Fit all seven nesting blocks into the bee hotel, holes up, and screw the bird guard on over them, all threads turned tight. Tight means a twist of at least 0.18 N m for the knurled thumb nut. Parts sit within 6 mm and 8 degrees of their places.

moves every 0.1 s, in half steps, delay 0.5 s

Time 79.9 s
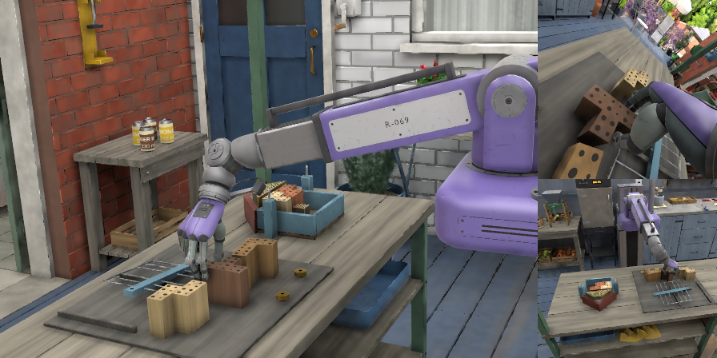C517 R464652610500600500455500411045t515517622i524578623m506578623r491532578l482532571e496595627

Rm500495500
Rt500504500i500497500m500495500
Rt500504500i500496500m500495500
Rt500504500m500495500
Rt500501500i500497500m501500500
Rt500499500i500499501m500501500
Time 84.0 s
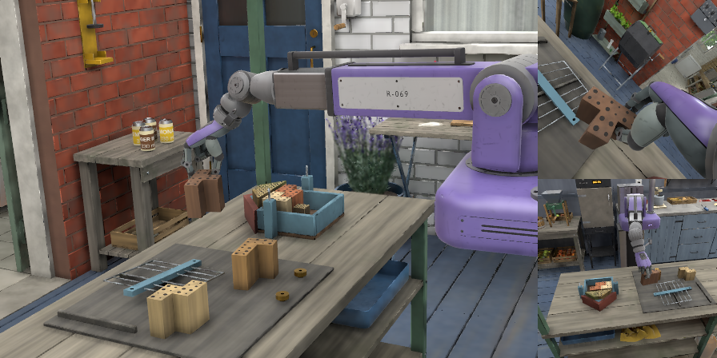C517 R458621676500600500405500530027t515527622i524569623m507569623r492529564l483531556e506569657

R543496566502542498500
R547496564500542498500
R551498564500542500500
R554498560500540500500
R556498558502540498500
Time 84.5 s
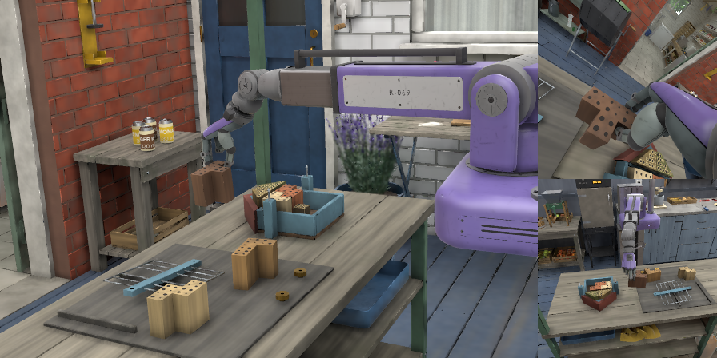C517 R467621694499600500421500561027t515527622i524569623m507569623r492529564l483531556e510570664

R558498556502542498500
R560498554500542498500
R562500551500542500500
R562500549500540500500
R566500545500540498500t503526490
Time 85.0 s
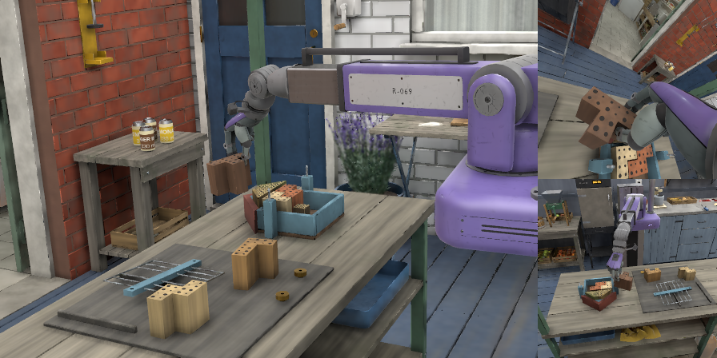C517 R478621710500600500447500585027t515527622i524569623m507569623r492529564l483531556e515569671

R566500543500542498500
R568502539502542498500
R568504537500542498500
R568504533500540498500
R570504529500540500500
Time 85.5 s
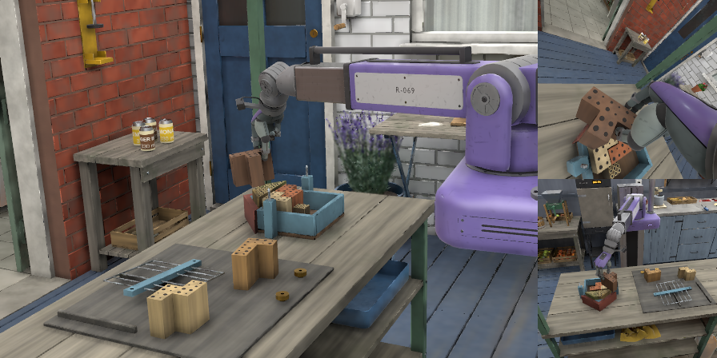C517 R493621723499600500480500598027t515527622i524569623m507569623r492529564l483531556e519570678

R570506525500540500500
R566510521500540500500
R558512516500534498500
R548514512500528498500
R536514508500522498500
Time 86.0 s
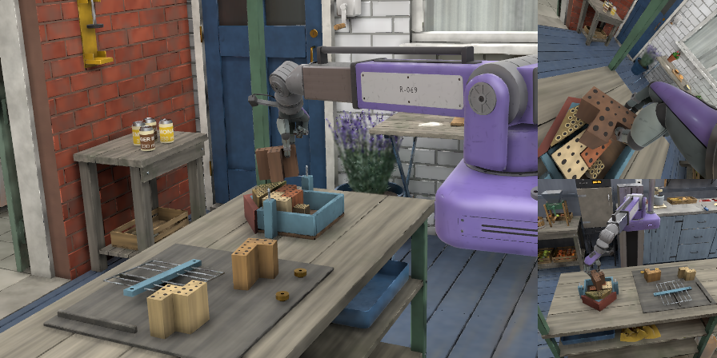C517 R510623733500600500516500599027t515527622i524569623m507569623r492529564l483531556e525571685

R522516504500514500500
R512512502500506500500
hold
hold
hold
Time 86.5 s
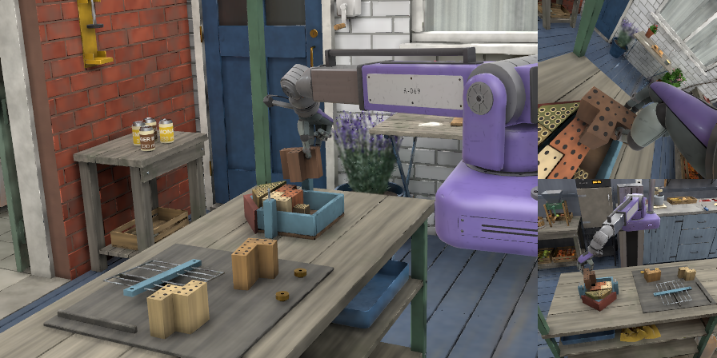C517 R523627737500600500542500591027t515527622i524569623m507569623r492529564l483531556e529574690

hold
hold
R500498498
hold
R500496498
R500496498
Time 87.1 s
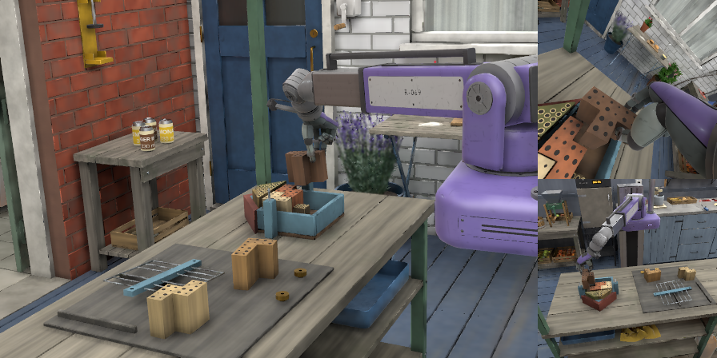C517 R524628738501600500545500590027t515527622i524569623m507569623r492529564l483531556e529576691

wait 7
R502498498502500502500
R502500498504500506500
R502504498506500510500
R502506498508500512500
R504506498510500512500
R504506498506500510500
R502508498
R500510498
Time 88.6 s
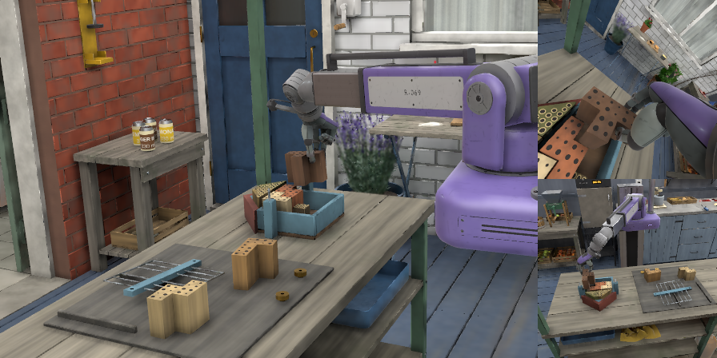C517 R524629737498600501545500590027t515527622i524569623m507569623r492529564l483531556e531576689

R500510498
R502508500
R502508500
R502508500
R500508498
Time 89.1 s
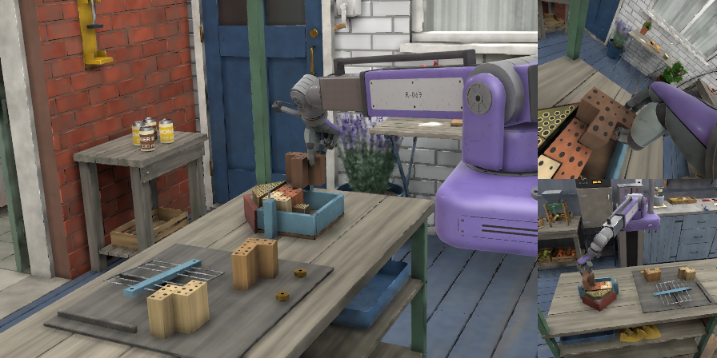C517 R524631737491599505544499590027t515527622i524569623m507569623r492529564l483531556e533579687

R500508498
R500508498
R502508500
R502510500
R502510498
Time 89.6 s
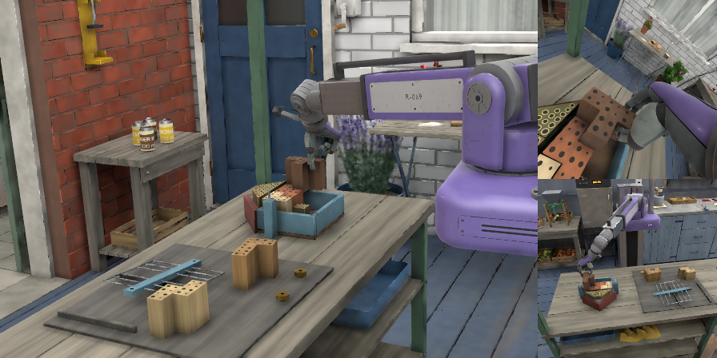C517 R524634737491599505545499590027t515527622i524569623m507569623r492529564l483531556e534581687

R502510498
R500508498
R500506500
R500504500
hold
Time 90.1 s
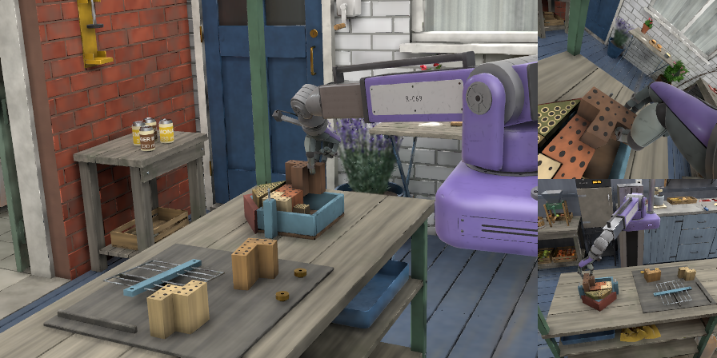C517 R524637737491599506544499590027t515527622i524569623m507569623r492529564l483531556e533584687

hold
R502496498
hold
hold
R500508500
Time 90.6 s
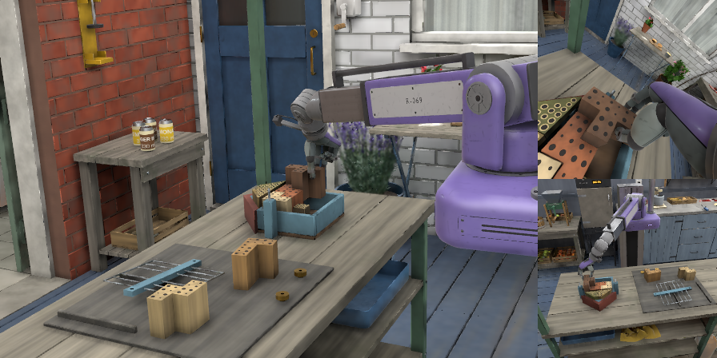C517 R524640737491599505544499590027t515527622i524569623m507569623r492529564l483531556e533586688

R500522500
R500534500
R502538498
R502534498
R502526498
R500518498
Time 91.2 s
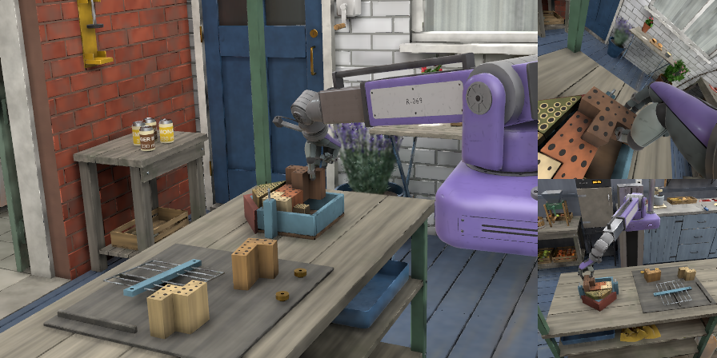C517 R524642737491599506545499590027t515527622i524569623m507569623r492529564l483531556e533588688

R500510500
hold
hold
R502498498
hold
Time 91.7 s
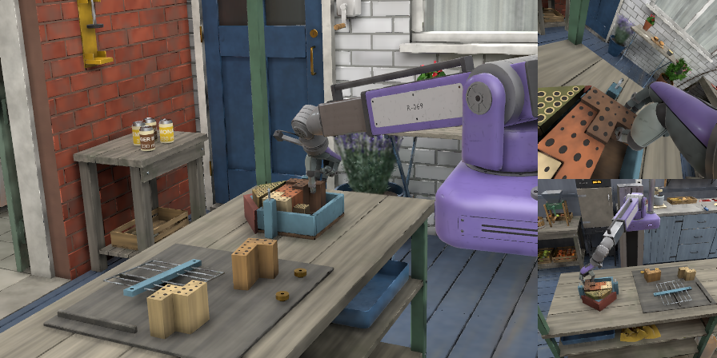C517 R524650737491599506545499590027t515527622i524569623m507569623r492529564l483531556e533595688

hold
Rt502514496i500494499m499492497r500500499
Rt501500500i500499500m500501500r500500501
Rt500499500i500501500r499500500
Rr500500499
Rt500500499i500501500m500501500r500500499
Ri500501500m500501500
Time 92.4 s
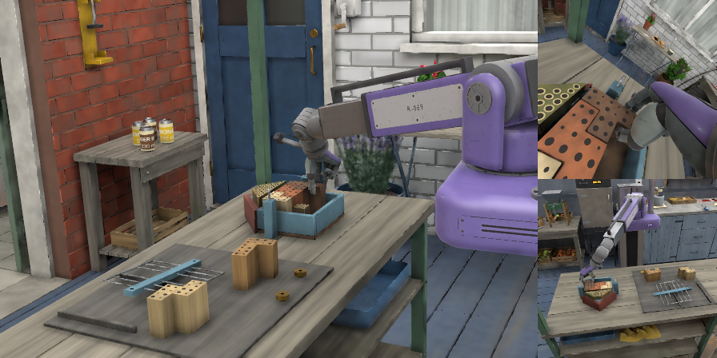C517 R524651737491599506545499590027t515527622i524569623m507569623r492529564l483531556e533595688

Rt500496500i500505500m500505500r500500501
Rt500492500i500507500m500506500r500500504l500500502
Rt500494500r499502509l499501507
Rt500497500i500502500l499500507
Rr499502508l500500510
Rt500501500i500499500l500501508
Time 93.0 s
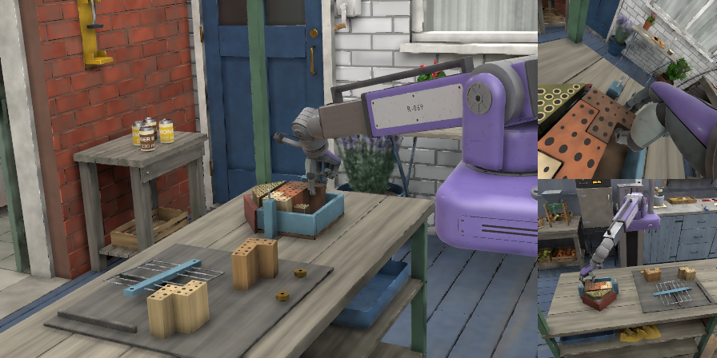C517 R524651737491599506545499590033t516524622i524572623m507572623r492529565l483531556e533595688

R500486500l500500504
R500466500l500501502
R502436498l500501502
R502410498
R502406500
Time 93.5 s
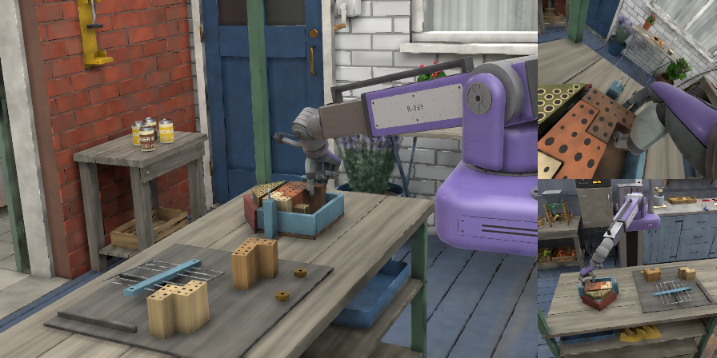C517 R524651737491599506545499590045t515517622i524577623m507577623r491531576l482531566e533595688

R500422500
R500452500l500500501
R500478500
hold
hold
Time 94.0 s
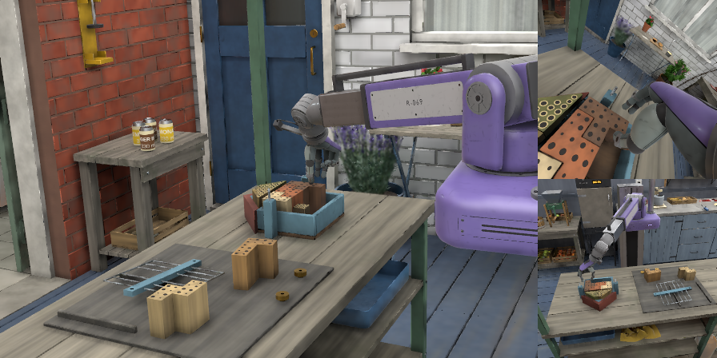C517 R524640737491599506544499590044t515518622i524577623m507577623r491531578l482532570e533586687

hold
B500496500
R502498498 B499485500
B498469500
R504502504500500500500 B498455500
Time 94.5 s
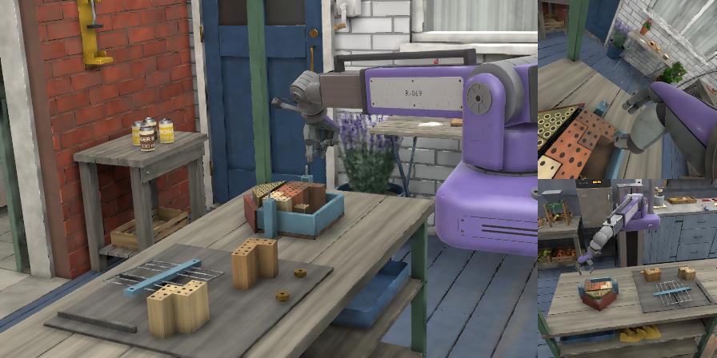C517 R524629737491599505545499590044t515518622i524577623m507577623r491531578l482532570e533577687

B498445501
B497443501
B497447500
R502496498 B498456500
B499470500
B499486500
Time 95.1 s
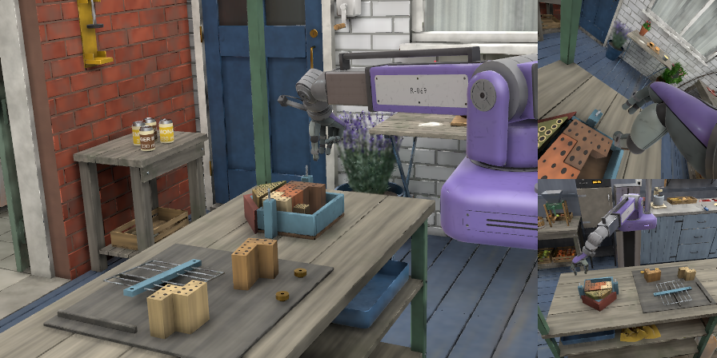C517 R530629750491599506545499590044t515518622i524577623m507577623r491531578l482532570e541577703

R498496494
hold
hold
hold
hold
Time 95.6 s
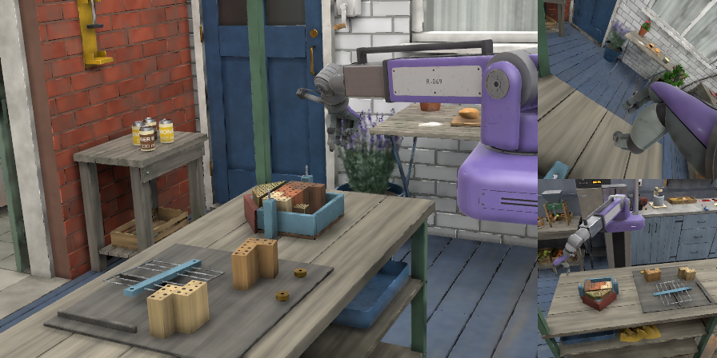C517 R540629771491599505544499590044t515518622i524577623m507577623r491531578l482532570e550577720

hold
hold
R484492490t500497500i500503500m500503500
R466486480t500493500i500507500m500507500
R438484465500500502500t500490500i500510500m500509500
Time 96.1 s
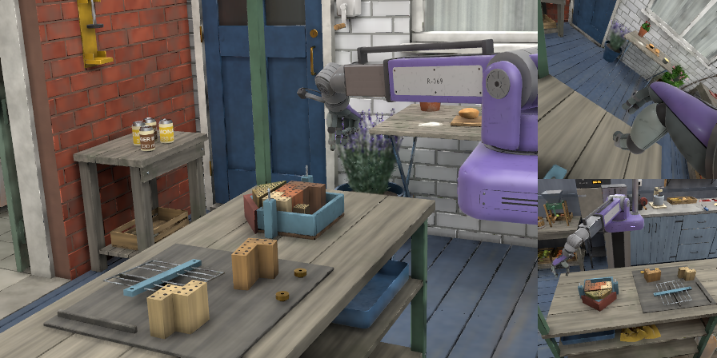C517 R540629770491599506544499590044t515518622i524577623m507577623r491531578l482532570e550577720

R416490453502500504500t500489500i500510500m500510500
R402494443504500506500t499489500i500510499m500511500
R400498439504500508500t500492500i500507499
R399500435506500510500t500495500
R399502433506500512500
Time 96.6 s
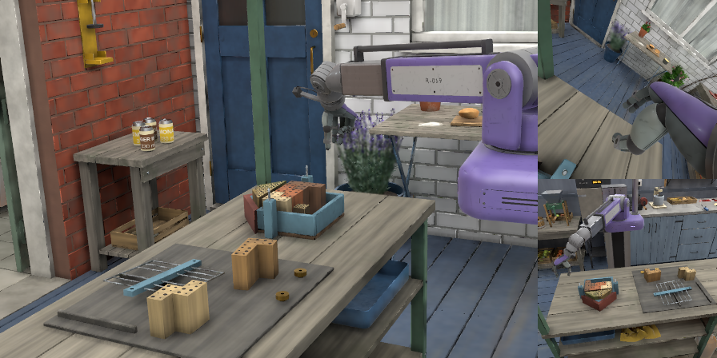C517 R534627766491599506544499590057t516512622i524584623m507584623r491531578l482532570e544575717

R405502429508500514500
R405502425508500516500
R411504423506498518500
R411504421506498518500
R415504417504498518500
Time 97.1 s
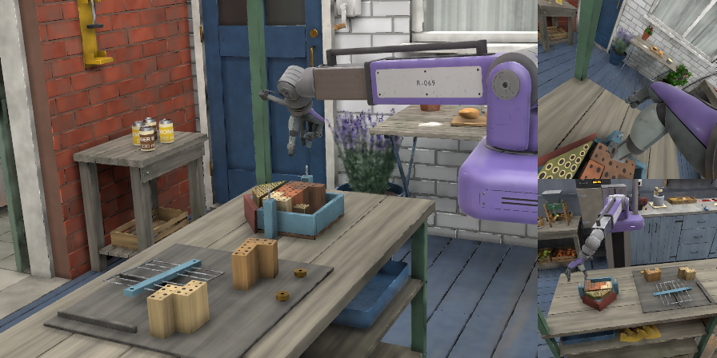C517 R509626751484598511545498589079t515501622i524594622m507594623r491531578l482532570e526576703

R417504413502500518500
R423506411500498516500
R427506407498498514500
R433506405496498512500
R435504401496498510500
